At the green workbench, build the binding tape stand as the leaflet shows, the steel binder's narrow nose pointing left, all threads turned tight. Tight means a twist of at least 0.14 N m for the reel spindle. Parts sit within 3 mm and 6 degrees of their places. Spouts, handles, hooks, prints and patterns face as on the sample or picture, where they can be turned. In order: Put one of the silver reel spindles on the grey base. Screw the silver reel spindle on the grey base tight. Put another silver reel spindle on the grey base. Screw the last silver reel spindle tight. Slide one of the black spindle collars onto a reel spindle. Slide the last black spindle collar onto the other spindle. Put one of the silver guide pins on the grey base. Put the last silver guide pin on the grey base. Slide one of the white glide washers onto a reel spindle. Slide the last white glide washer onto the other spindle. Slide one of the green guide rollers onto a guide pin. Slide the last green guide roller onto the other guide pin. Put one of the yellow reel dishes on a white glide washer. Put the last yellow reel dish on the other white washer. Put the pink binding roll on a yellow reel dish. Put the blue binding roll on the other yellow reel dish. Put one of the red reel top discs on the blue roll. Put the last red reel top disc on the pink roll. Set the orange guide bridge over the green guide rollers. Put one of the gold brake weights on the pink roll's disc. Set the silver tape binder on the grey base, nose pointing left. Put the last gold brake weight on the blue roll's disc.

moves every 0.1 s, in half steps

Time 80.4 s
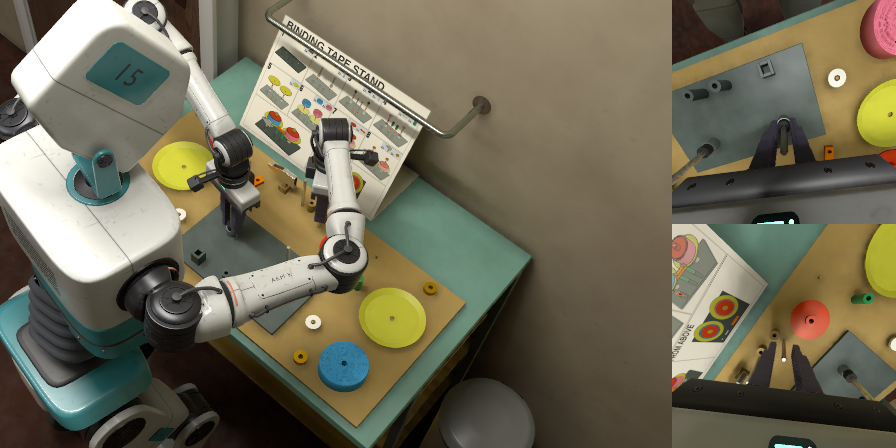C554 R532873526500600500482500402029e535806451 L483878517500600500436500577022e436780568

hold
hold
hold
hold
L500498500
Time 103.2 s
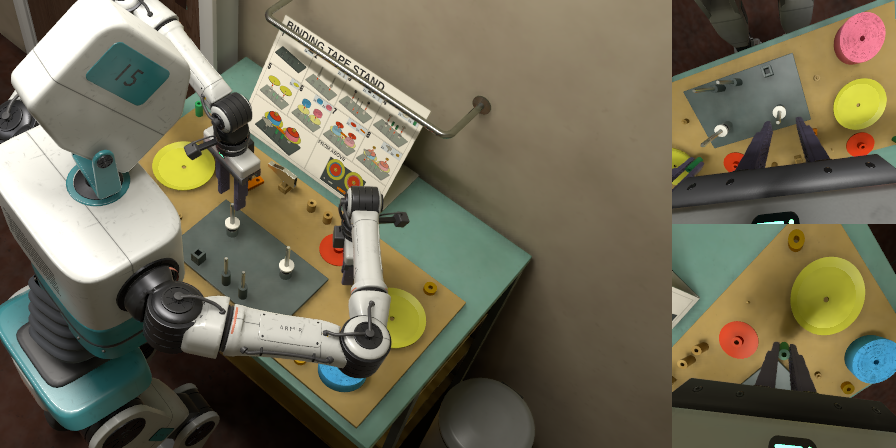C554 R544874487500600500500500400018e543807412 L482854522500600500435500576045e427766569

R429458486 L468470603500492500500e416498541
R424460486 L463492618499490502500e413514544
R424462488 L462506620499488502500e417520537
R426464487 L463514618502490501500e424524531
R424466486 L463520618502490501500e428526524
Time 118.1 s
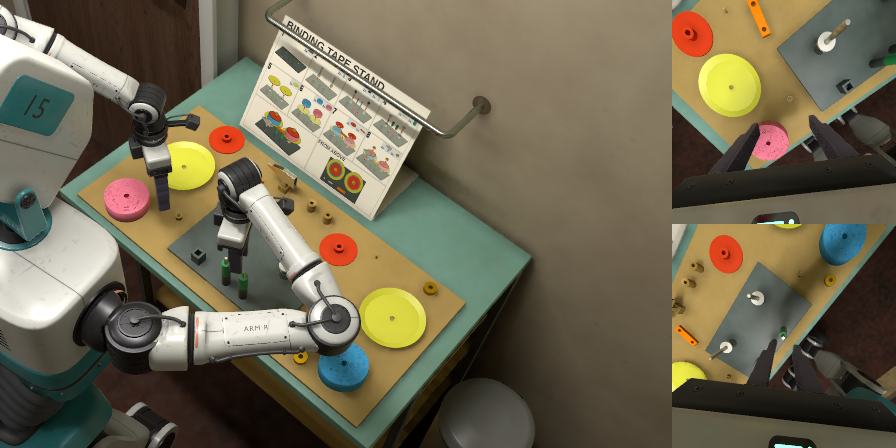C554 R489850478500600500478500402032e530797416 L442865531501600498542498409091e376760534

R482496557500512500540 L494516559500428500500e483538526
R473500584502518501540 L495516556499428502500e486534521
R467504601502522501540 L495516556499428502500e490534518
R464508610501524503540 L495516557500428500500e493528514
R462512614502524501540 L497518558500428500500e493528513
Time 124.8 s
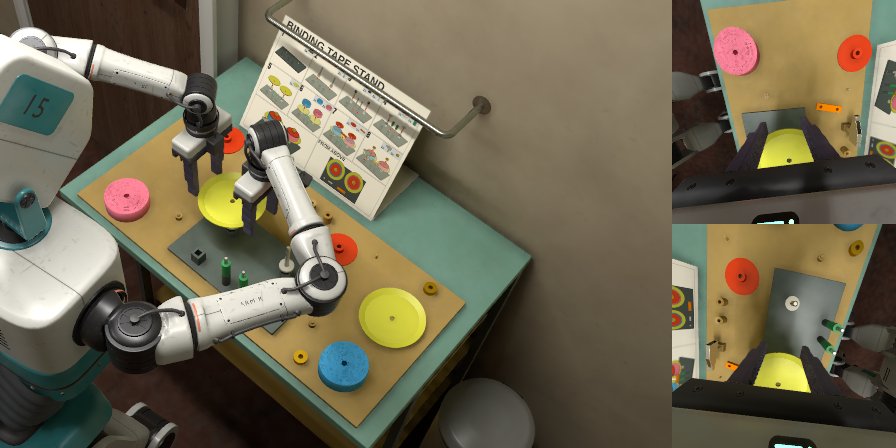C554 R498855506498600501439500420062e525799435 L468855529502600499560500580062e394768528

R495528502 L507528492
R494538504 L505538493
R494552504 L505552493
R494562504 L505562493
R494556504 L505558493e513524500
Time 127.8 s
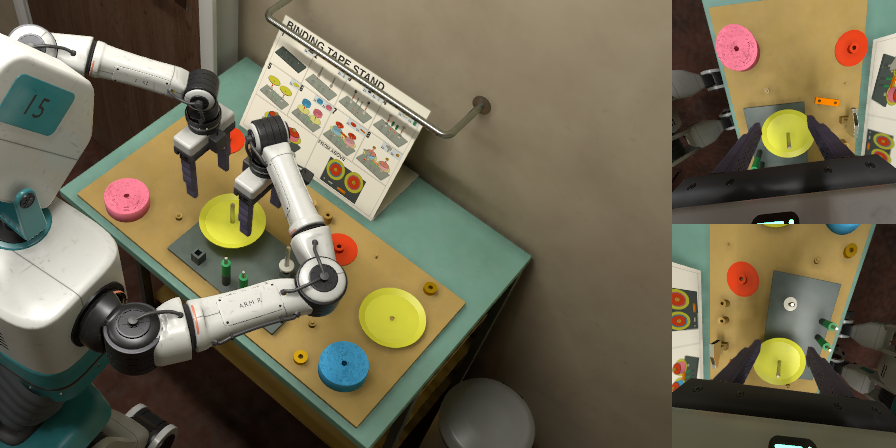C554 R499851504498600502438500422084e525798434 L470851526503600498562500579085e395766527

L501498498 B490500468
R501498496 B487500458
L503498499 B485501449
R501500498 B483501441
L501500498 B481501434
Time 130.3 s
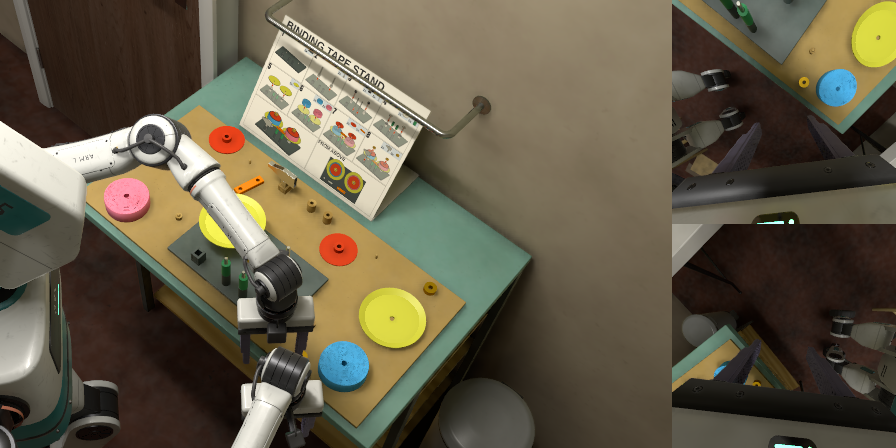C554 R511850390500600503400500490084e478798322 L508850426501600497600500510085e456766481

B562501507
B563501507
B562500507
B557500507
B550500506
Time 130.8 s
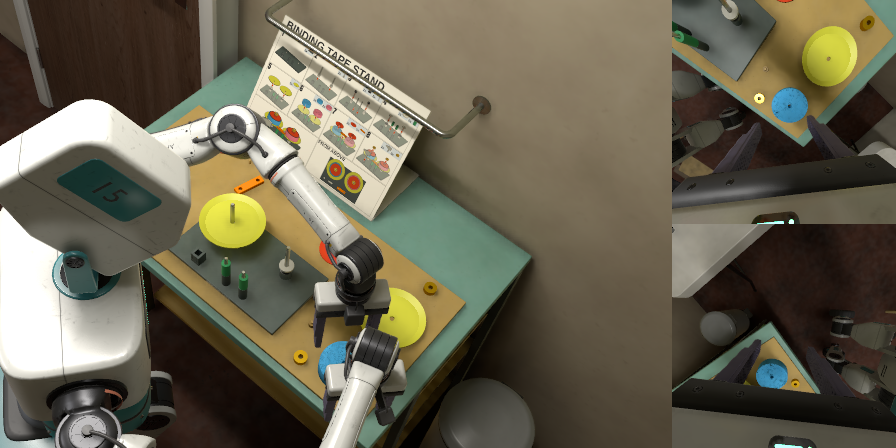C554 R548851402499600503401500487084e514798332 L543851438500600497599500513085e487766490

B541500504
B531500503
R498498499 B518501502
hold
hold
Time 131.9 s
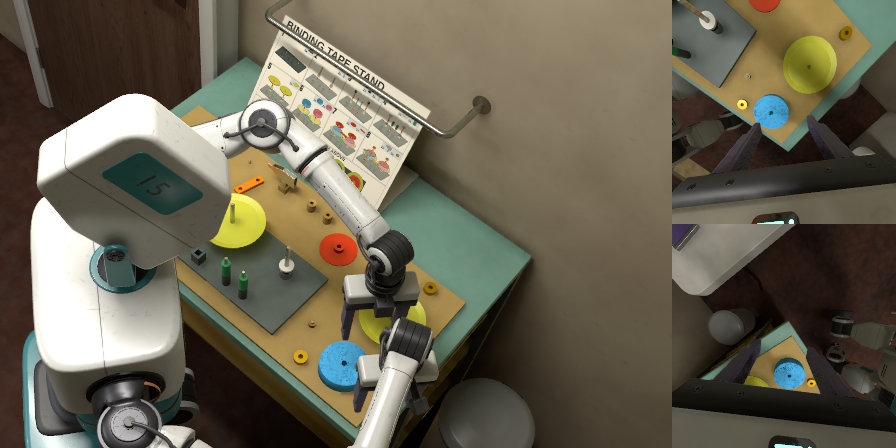C554 R559850406500600503401500486084e528798336 L554850441501600497599500513085e500766494

R509504529500500500537 L507512522
R515514554502498501500 L513524541498498499500
R522526576504496501500 L520536558496496499537
R528540595 L525546574
R530546604503496499500 L530552585496496499500
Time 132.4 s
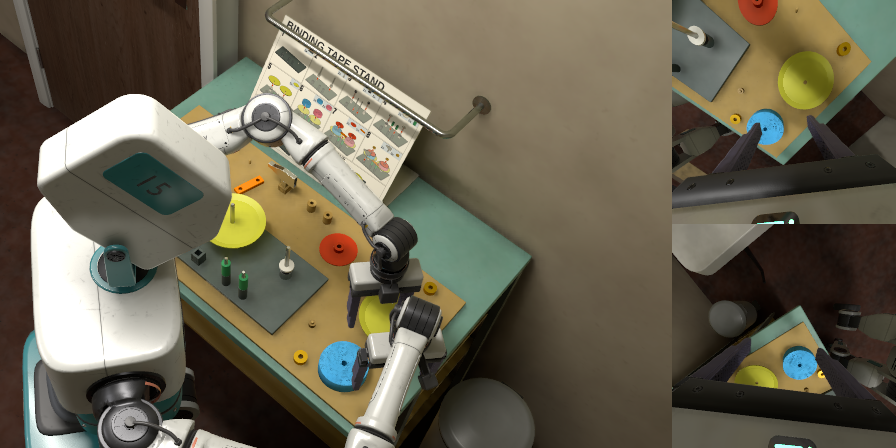C554 R564856422498600505401499485121e533800352 L558858454501600495599500515085e500771502

R531550604504496499500 L530556589
R532552602504496499500 L530556589496496499500
R530558597505496498500 L529554582
R525560591 L526554577498496499500
R522558571503498497500 L521546560
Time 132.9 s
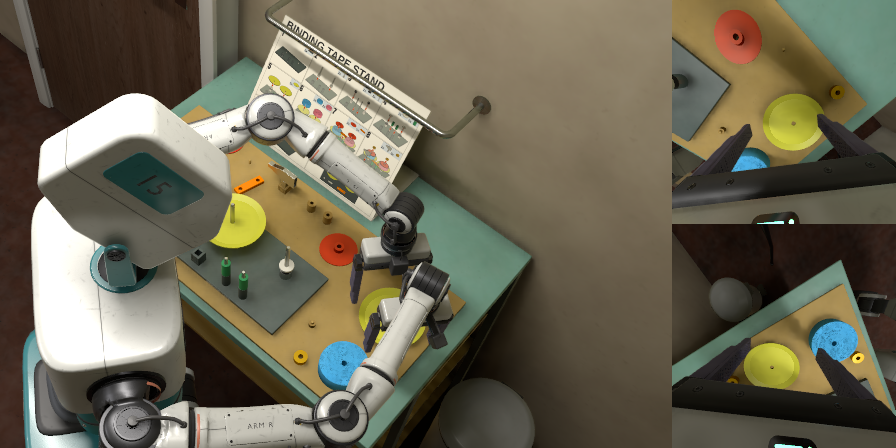C554 R572871449498600508402499481121e532805381 L566873477502600492598500519122e500783512

R516552550503498499500 L516538546498498499500
R511540529 L509528529
R506528513 L505518515
R503514503 L502508505
hold
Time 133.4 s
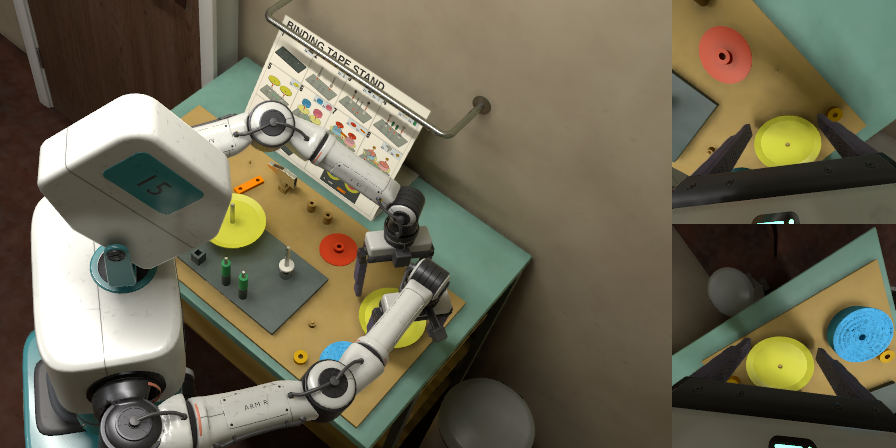C554 R574880456498600509402499480121e529808392 L569880484502600491598500519122e500788513

hold
hold
hold
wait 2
R501514498 L501514496
R501528496 L503528492
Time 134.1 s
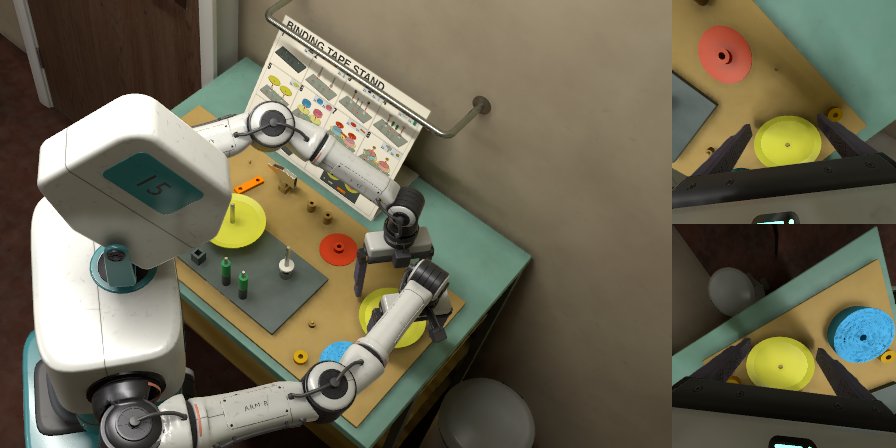C554 R574881456498600509402500480121e529809392 L569881484502600491598500520122e500789513

R501530496 L502532494
R501522498 L500522500
R500510500 L499512502
hold
R500500500
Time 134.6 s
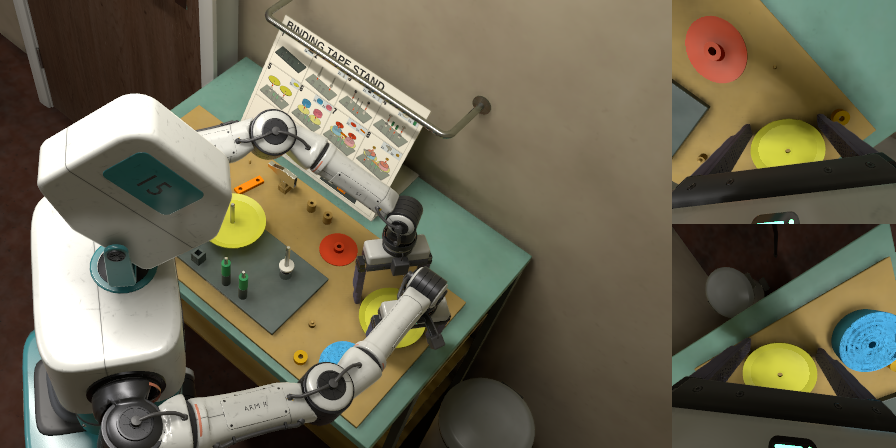C554 R575886455498600509402500480121e528811392 L569886483502600491598500520122e501792512

R500500500502500501482 L500498500500500500482
hold
L500500500
hold
hold
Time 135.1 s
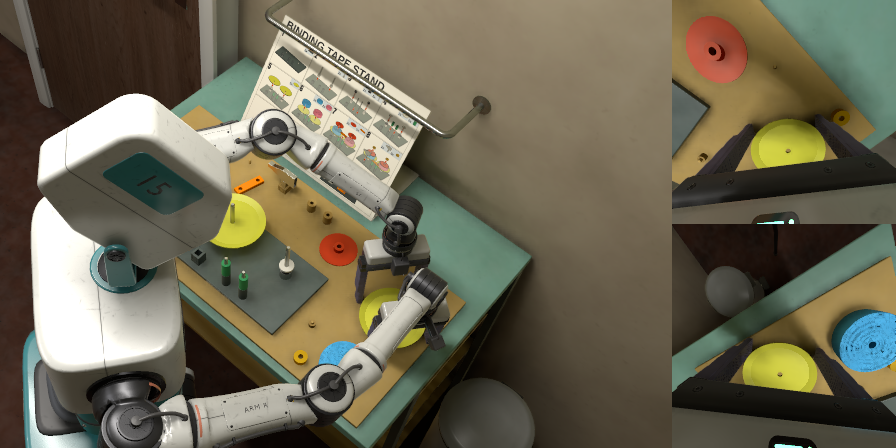C554 R575886455498600510402500480115e528811392 L569886483502600491598500520113e501792512

hold
R497498508 L500498494
R495484507 L500484494
R495466507 L500466494
R488442511503498499500 L491442497498498499500
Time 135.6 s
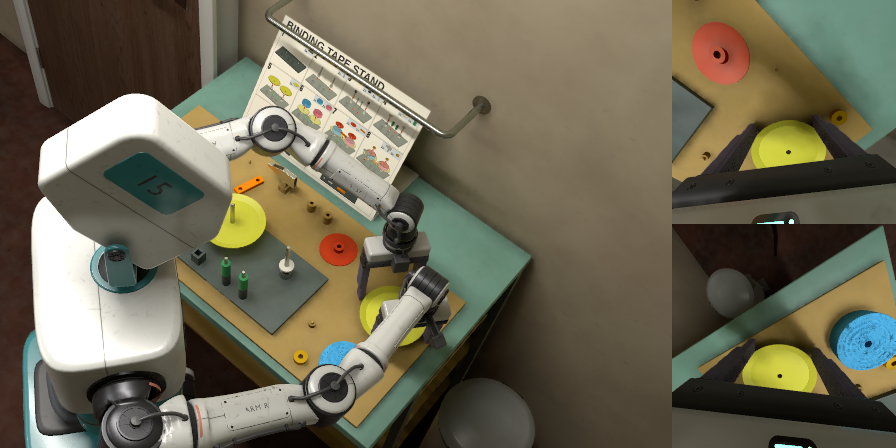C554 R575883455498600509402500480105e529810391 L569883484502600492598500520104e501790513

R478426514502496501500 L478426501498496499500
R466422520502492501500 L464422506498494499500
R455428525502490501500 L450428510497492501500
R443438529502490501500 L440438515497490501500
R438446533502488501500 L431446516497488501500e444442550
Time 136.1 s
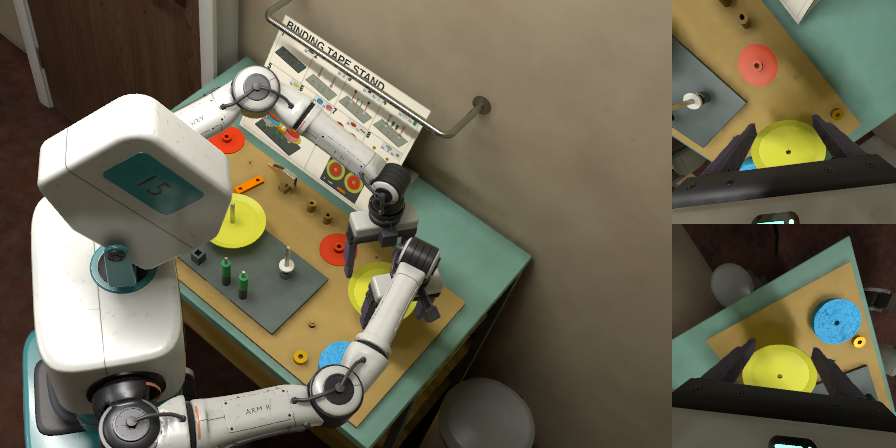C554 R566865459498600509403500475104e531802387 L558864488503600492597499526104e491774524

R432454536502486501500 L424454518497486501500
R428460536502486501500 L421460519497486501500
R425466538502486501500 L419468520497486501500
R425470539502484501500 L416472522496486501500
R422476541502484501500 L416476522496486501500
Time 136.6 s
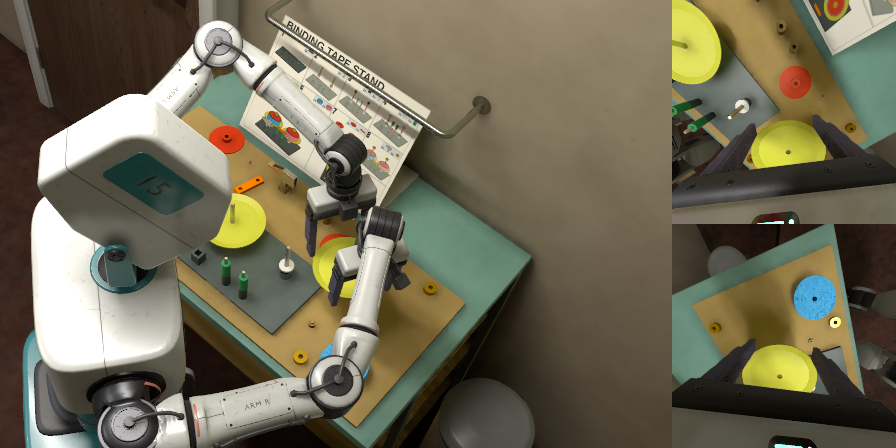C554 R548855467497600508407500463104e530798390 L536855495504600492592499538104e473763538

R425482539502484501500 L419482520497486501500e430504550
R448490526 L448490509e457512534
hold
hold
R500500500500500500500 L500500500500500500500
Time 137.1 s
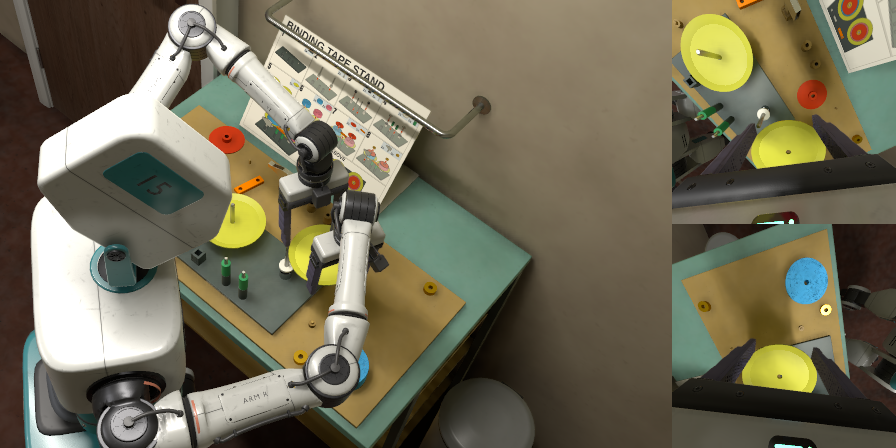C554 R538853471497600507410500457104e529797393 L525852499505600493590499544104e463764545

hold
R500500500 L500500500
hold
hold
hold
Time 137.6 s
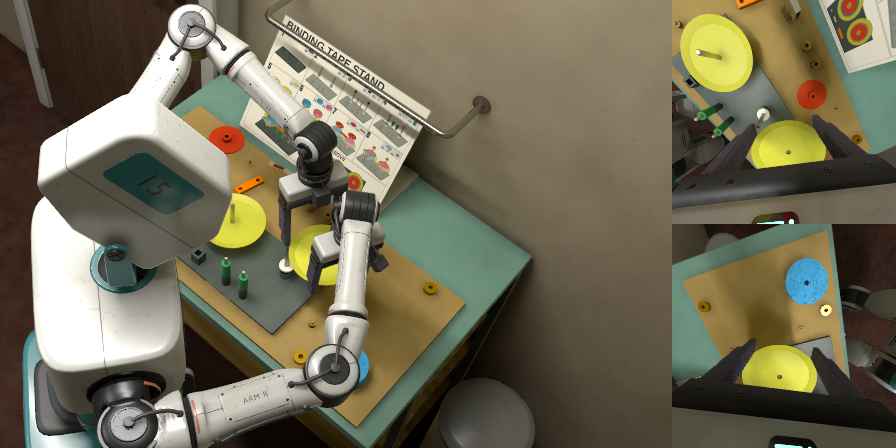C554 R538853471497600507410500457104e529797393 L525852499505600493590499544104e463764545

R496500505502498501500 L501500496497500501500
R495500507504498501500 L503500492
R492498510504498501500 L498500493
R485498512504496501500 L493498495498498499500
R477498517 L481498500498496499500
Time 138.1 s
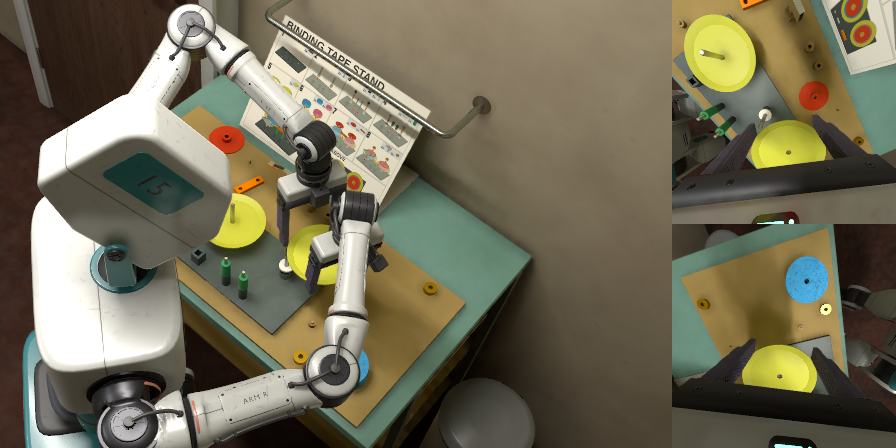C554 R537853472496600507411500455104e529797393 L523853499504600493589500545104e463764546

R467498520504494501500 L473498503498496499500
R462500523502492501500 L465500505496494499500e467516522
R457500525502492501500 L459500507496494499500e460528529
R455502527504492501500 L459500509496494499500e459528526
R455502525504492501500 L459502507498494499500e459530526
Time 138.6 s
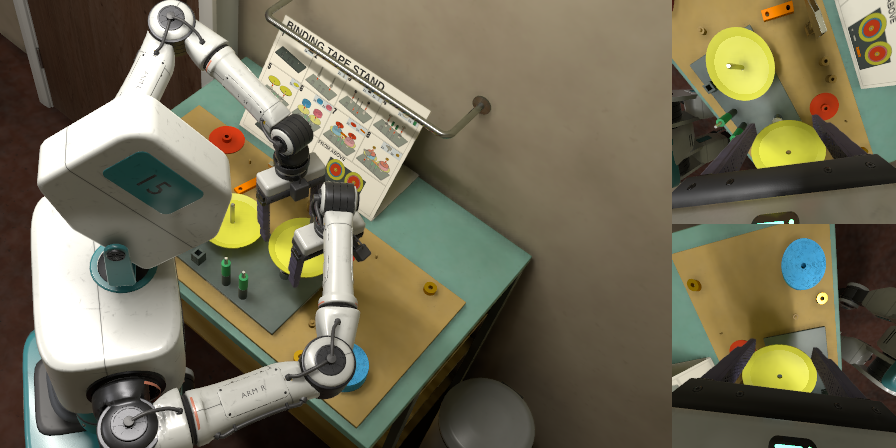C554 R528853476496600507413500450104e528797397 L513853503505600493586500551104e453768552

R459504522504492501500 L462502506498494499500e462532523
R463504521504494501500 L468504506e466526518
R473502518 L480504502496498499500
R481502512504496501500 L488502498498498499500
R488500511
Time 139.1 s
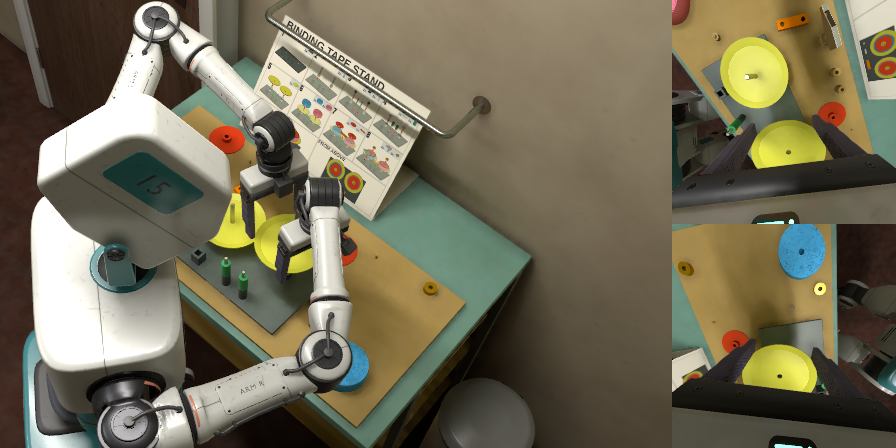C554 R522854479496600507415500447104e526798400 L506854504505600494584499554104e445774556

L501498496
hold
hold
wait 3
R494506506 L502508494
R494518506 L502518494
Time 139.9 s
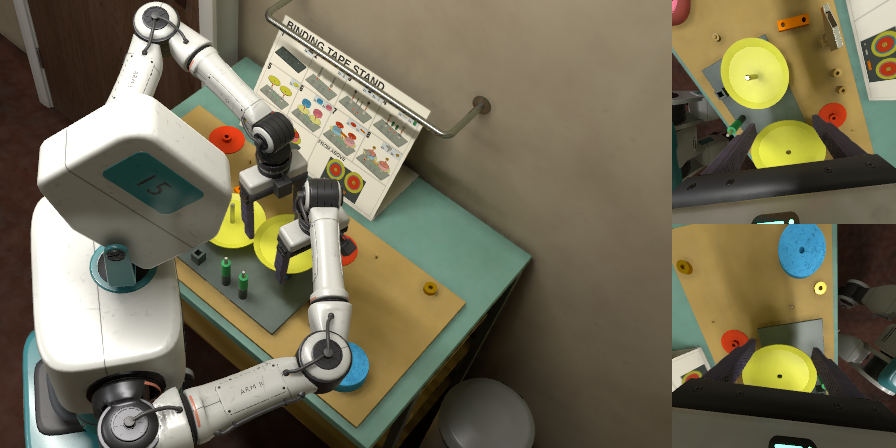C554 R522855479495600507415500447104e526798400 L505855505505600494584499554104e445774556

R494528506 L502528494e505518504
R494538506 L504538495e509528505
R494552506 L504552495
R495562507 L504562495
R494556506 L504556495e511534504
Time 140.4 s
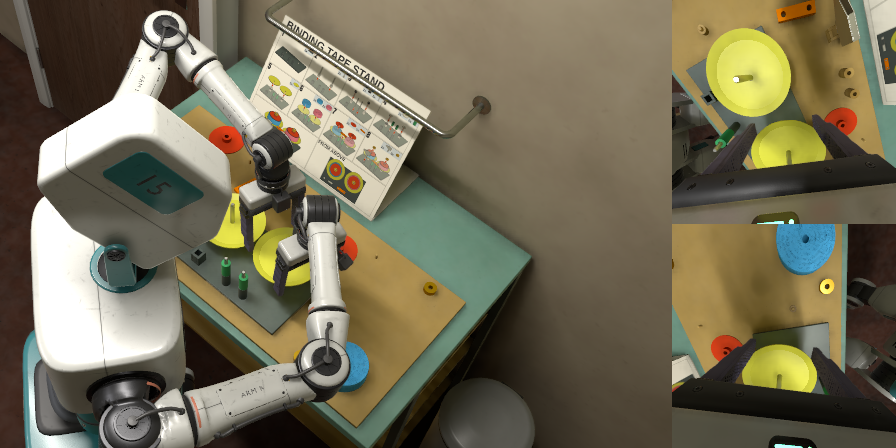C554 R522868479495600507415500447104e526804399 L505868505505600494584500554104e448780557

R494544506 L504544495
R495526507 L504526495
R495510507502498501513 L504510495496500499512
R495502507
hold
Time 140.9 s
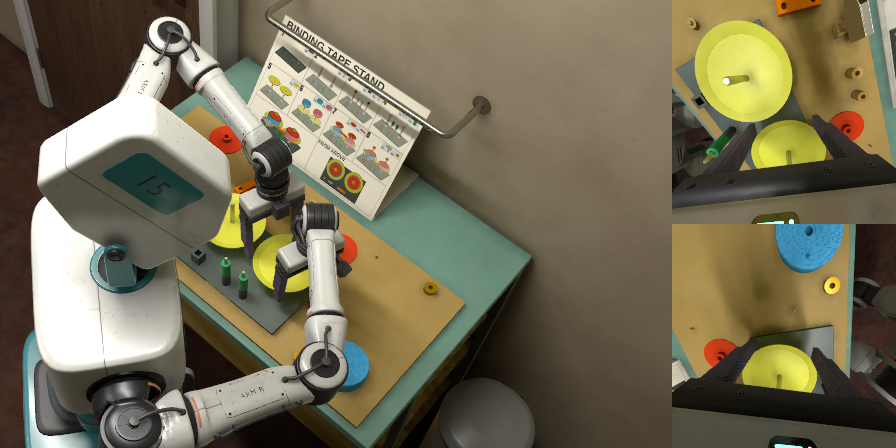C554 R522873479495600507415500447104e525808399 L505873505505600493584500554104e449784557

hold
hold
hold
R500498500 L500498500
R500484500 L500486500
R500464500 L500466500500502500500
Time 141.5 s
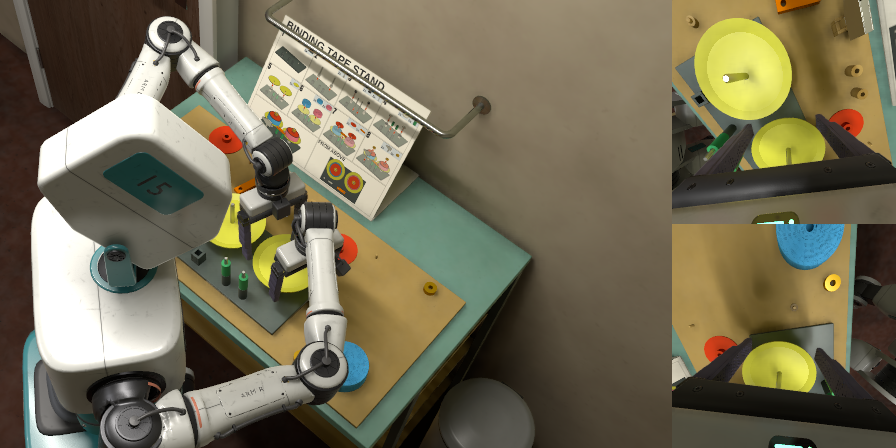C554 R521872480495600508416500446117e526807400 L506872504505600492584500554116e449783557

R500436500 L500436500500506500500
R500414500 L500414500502508501500
R500416500 L498416499502510501500
R500432500 L498432499500510500500
R500460500 L500460500500508500500
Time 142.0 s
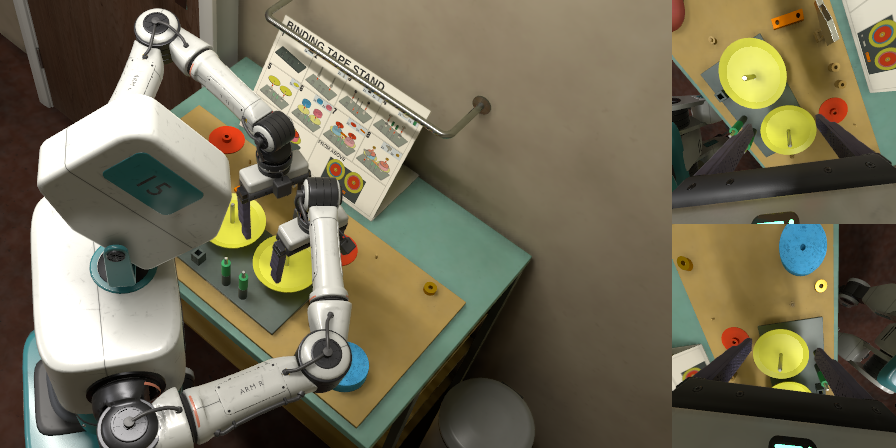C554 R521852480495600508416500446117e526797400 L506852504505600492588499547116e445779557

R500484500 L502484501
L502496501500502500500
R500500500
hold
L500502500
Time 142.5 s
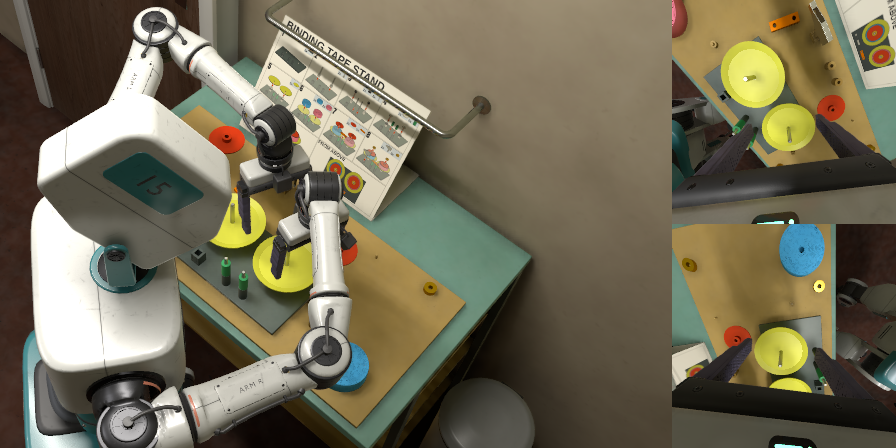C554 R521850480495600508416500446117e526796401 L506850504505600492589499545116e445778557

hold
hold
hold
B500500503
B500500512
B501500525
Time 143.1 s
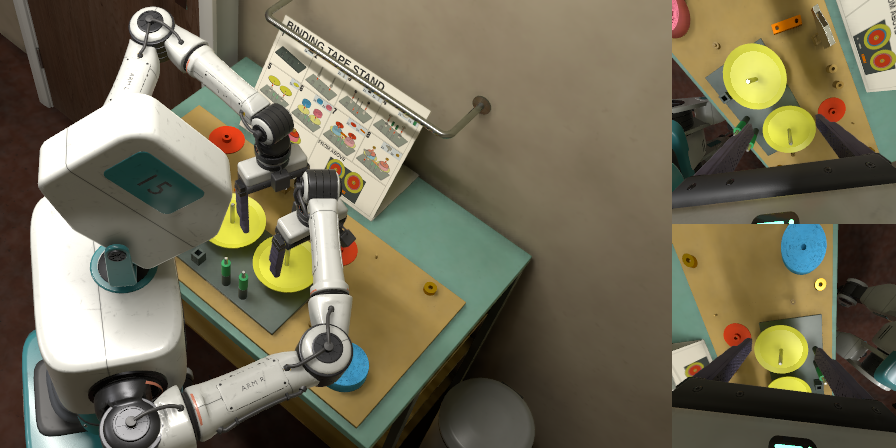C554 R520850482495600508417500444117e526796402 L504850506505600492588499547116e443778557

B501500539
R499500502 L499500502 B501500550
L497500501 B502500559
B502500567
R499500502 B502500572
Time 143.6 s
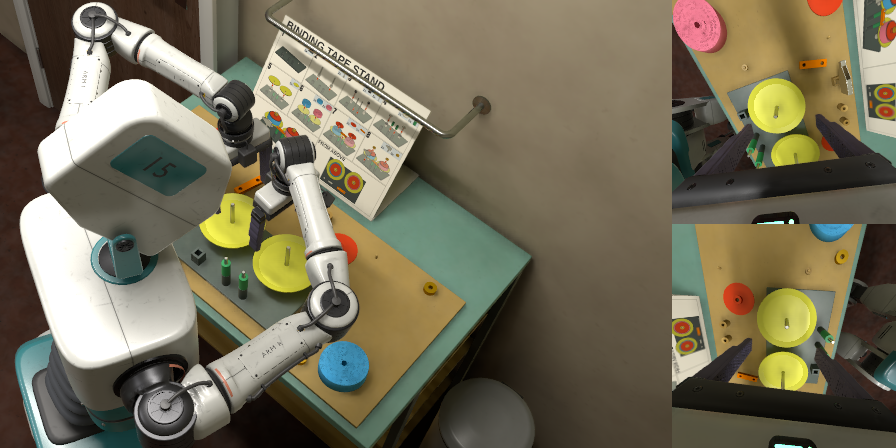C554 R505850500493600506431500428117e529796422 L485850520507600493576499565116e416778557

B502500574
B502500574
L500500500 B502500572
B502500568
B502500560
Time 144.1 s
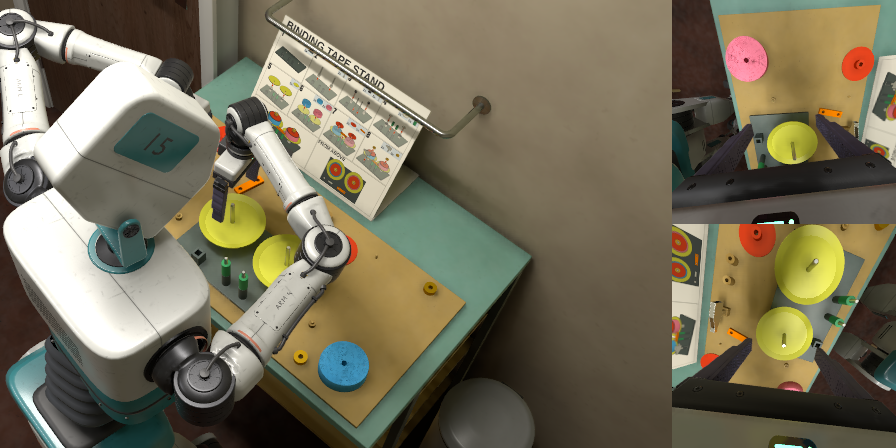C554 R482850518492600504453500412117e526796449 L457850531508600495555499583116e381779549

B502500550
B501501539
R503500499 B500501527
L502500501 B500500514
R503500499
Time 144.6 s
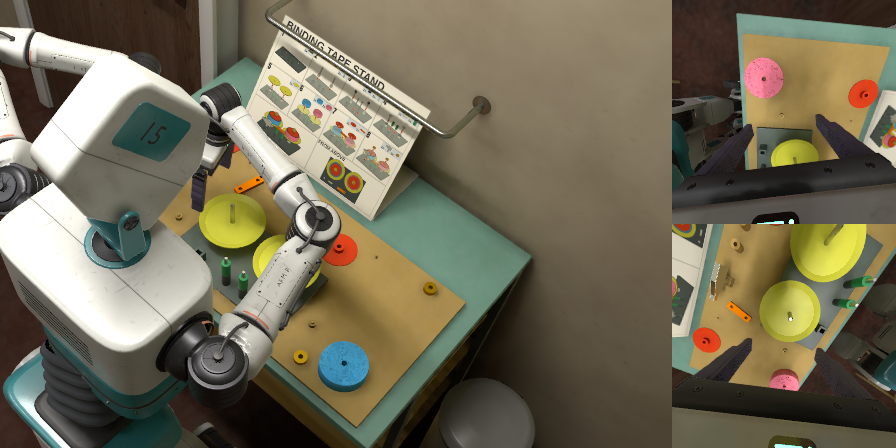C554 R472850523491600503463500407117e522796462 L445850534509600496546499589116e365779541

hold
hold
hold
R508496490 L498502499
R521492478500498500500 L496504501500502500500
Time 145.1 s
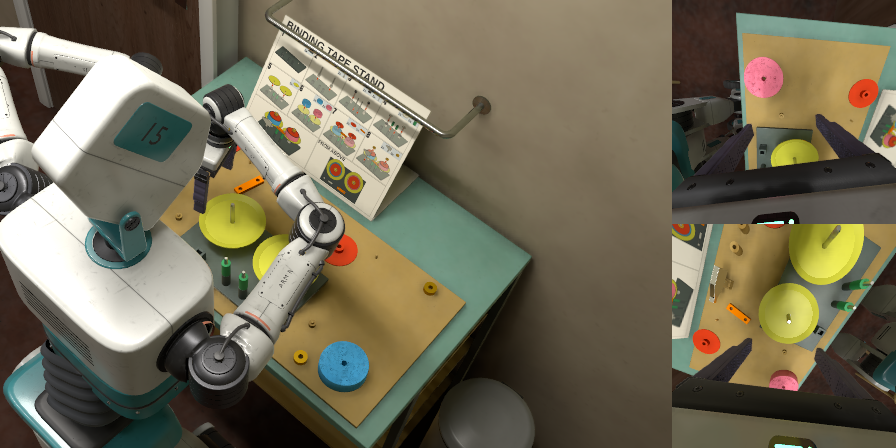C554 R473850522491600504463500407117e523796461 L446851534509600496546499589116e365778541

R541492455501496498500 L492508499500504500500
R558494436499496497500 L487510500502506501500
R571500419499496497500 L485514501501506503500
R578504409499494497500 L480520502501508503500
R582508406497494497500 L474524502503510503500
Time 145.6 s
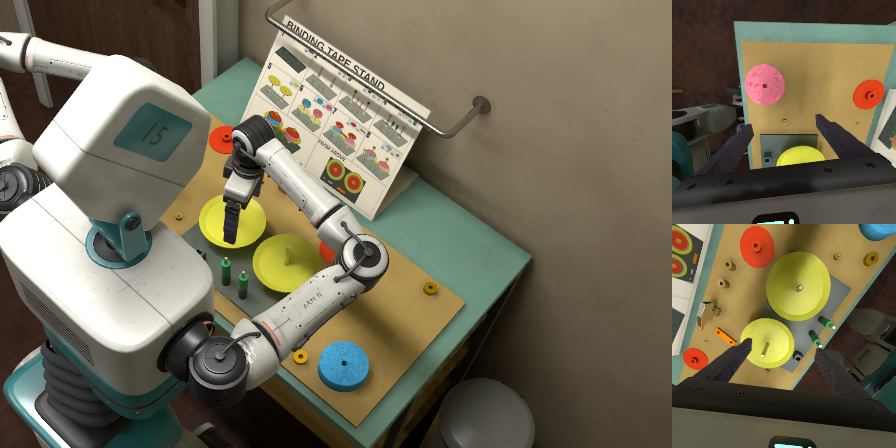C554 R491849502494600504467502406117e542797446 L441855534507600497552499585116e362781541

R582510406497494497500 L470528500503512503500
R582512406497494497500 L468532501503514503500
R582514406497494497500 L466534501502514505500
R580516405497494497500 L466534501502514505500
R582520406497494497500 L466534501501514504500
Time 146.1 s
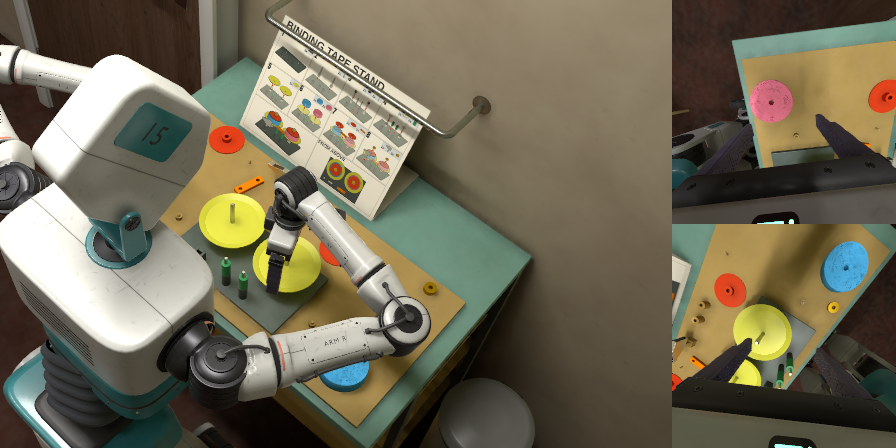C554 R511853478496600503472502404117e559800419 L433863534504600499562499579116e356786538

R581524408496494499500 L468532501501514503500
R581526408496494499500 L472530501503512503500
R578530409497494497500 L477528500503510503500
R578534411498494495500 L480526502501508503500
R574542416497494497500 L483522500499506502500
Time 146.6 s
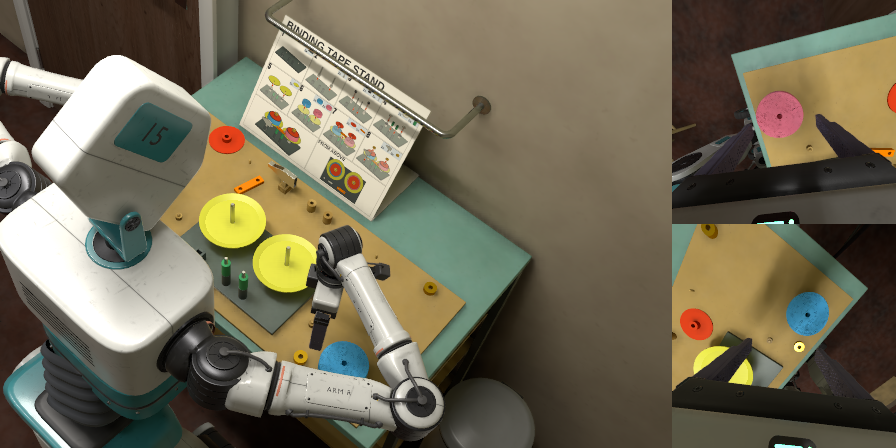C554 R532860453498600502478501403117e563803384 L426871535501600500570499572116e351790535

R568550422497496497500 L485520501501506503500
R553554440497496497500 L491516501
R538552458 L496512501
R521542478 L496510501500502500500
R508528490 L497506501
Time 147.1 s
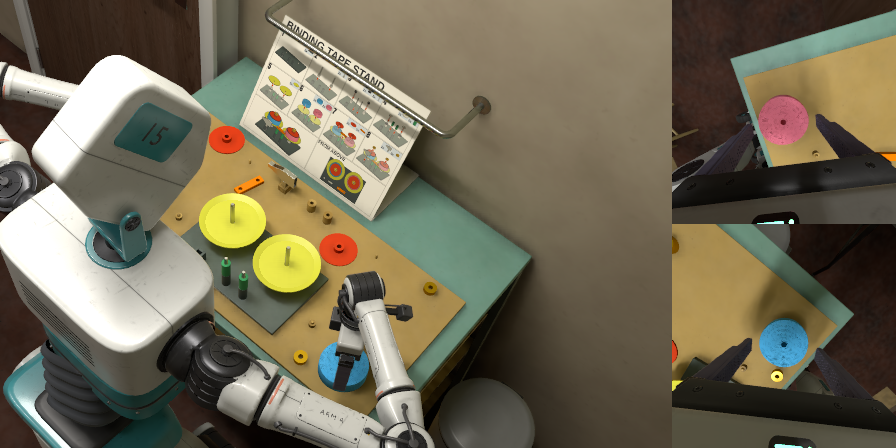C554 R545874438500600500481500402117e558804365 L423875535500600500572500569116e350792535

R503514499 L500504500500500500500
hold
hold
R498500499
hold
hold
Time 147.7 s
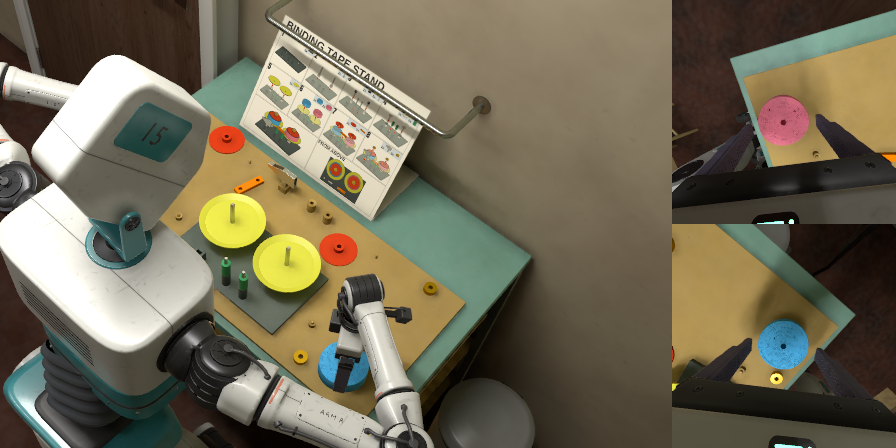C554 R545875438500600500480500402117e558804365 L424876535500600500572500569116e350792535

hold
L498508499
L498520499
L498532499
L498536499
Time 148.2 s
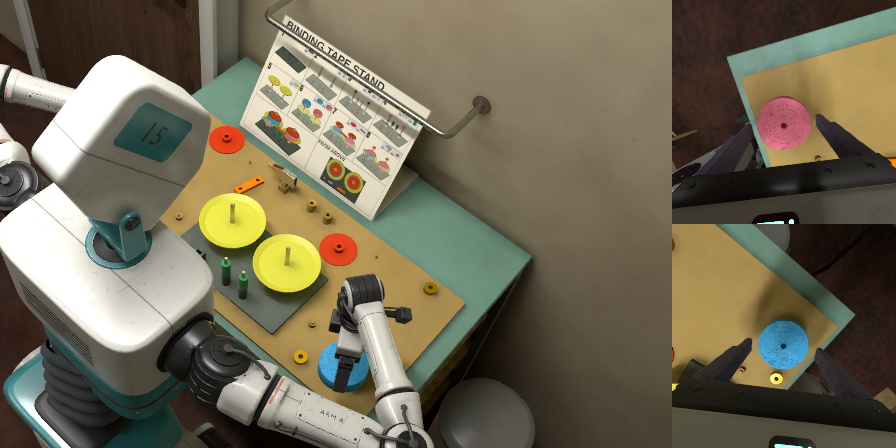C554 R545875438500600500480500402117e558804365 L423881535500600500572500569116e351793535

L500528500e502512505
L500516500500500500479e501512503
hold
hold
L500500500
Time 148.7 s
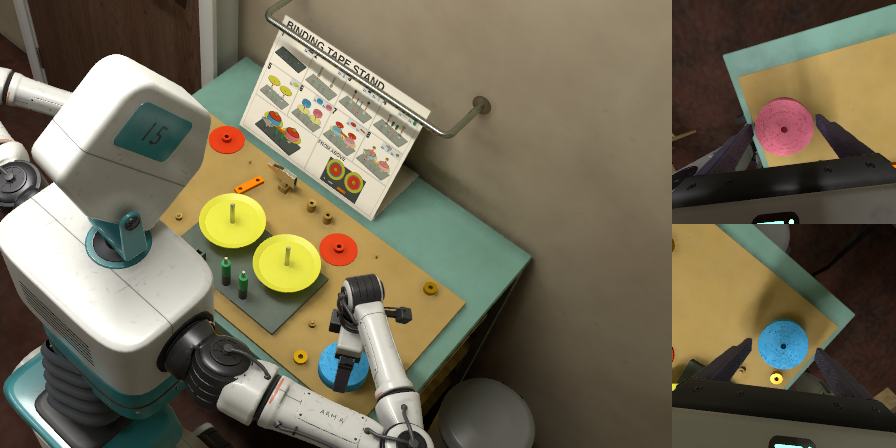C554 R545875438500600500480500402117e558804365 L423884535500600500572500569107e351794536

hold
hold
L500498500
L500486500500500500494
L505470498
L518444491500504500500
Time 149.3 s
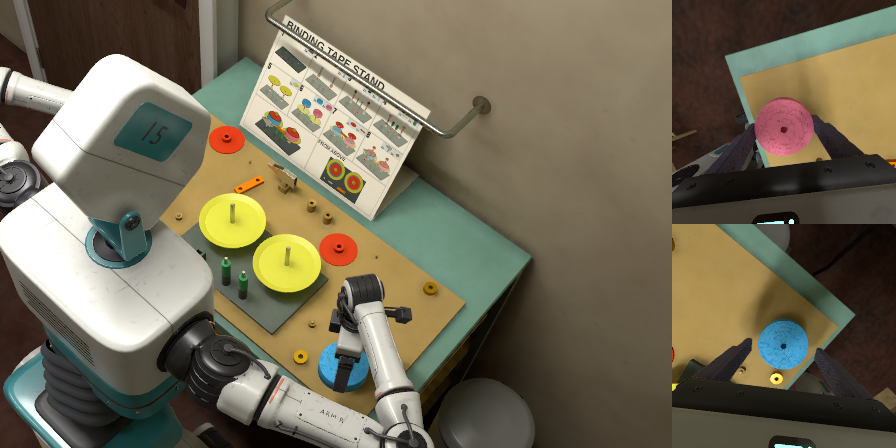C554 R545875438500600500480500402117e558804365 L423880534500600500572500569099e351794535

L535422485500508500500
L558418474500512500500
L578424464499514502500e584454544
L591436458499516502500e608444544
L598446456498518499500e613446533
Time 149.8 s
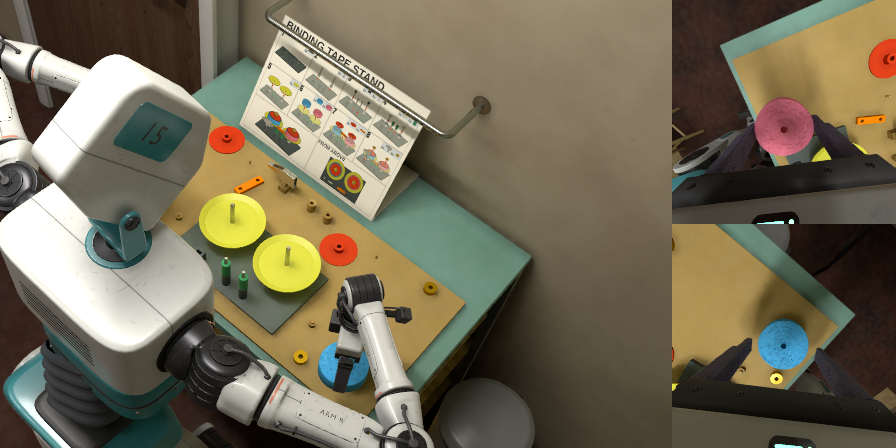C554 R545875438500600500480500402117e558804365 L440860527499600500580501561099e368784544

L601454455499520497500
L603462453499520497500
L606468452501520498500
L606472450500520500500
L606476450498522499500
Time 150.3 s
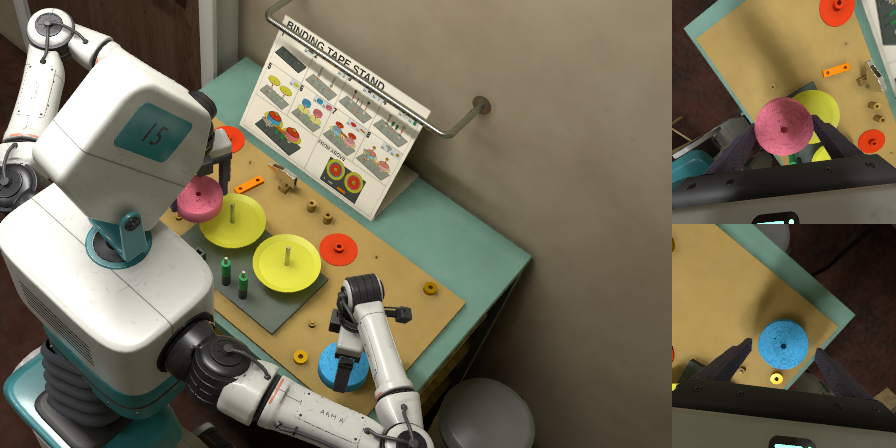C554 R545875438500600500480500402117e558804365 L469850513499600500589501545099e402774546

L606482450499522497500e613482474
L608486451501520496500
L608490451501520498500
L608498453499522497500
L602504455499520497500
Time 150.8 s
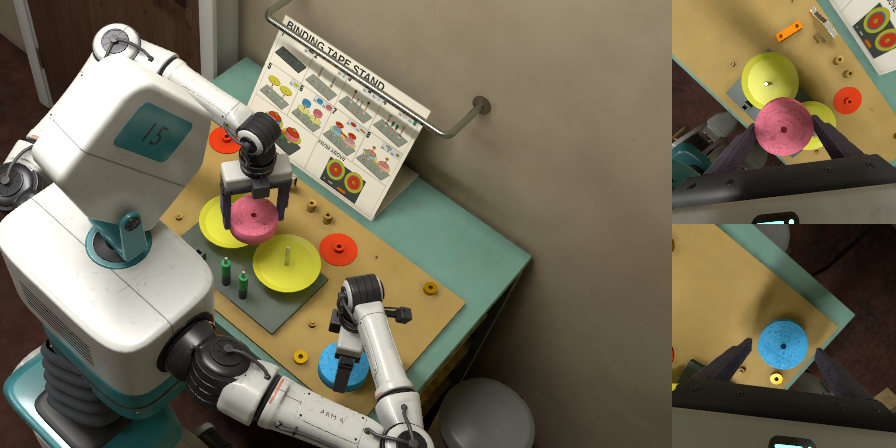C554 R545875438500600500480500402117e558804365 L498847499499600500597501526099e433772536

L585510462501516498500
L567516471501512496500
L543520485501508496500
L520520496501504498500
L506512500
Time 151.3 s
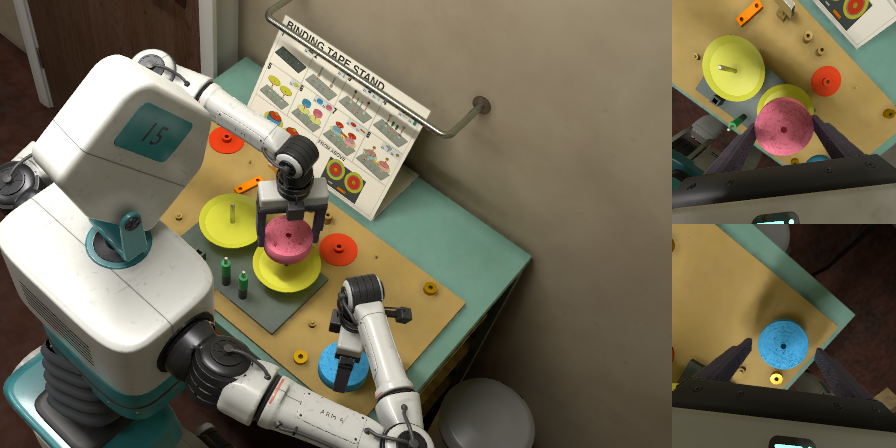C554 R545875438500600500480500402117e558804365 L513851492500600500599500516099e447776527

L502504501
hold
hold
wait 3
R500504500 L500508500
R501508503 L500520500
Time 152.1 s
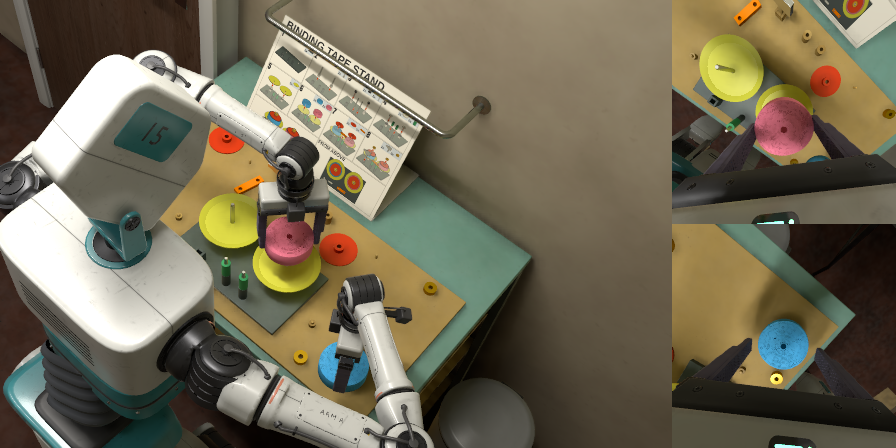C554 R545876438500600500480500402117e558804365 L513852492500600500599500516099e447777527

R501516503 L500530500
R499522502 L502538501
R500524500 L500552500
R500524500 L499562502
R500520500 L500552500
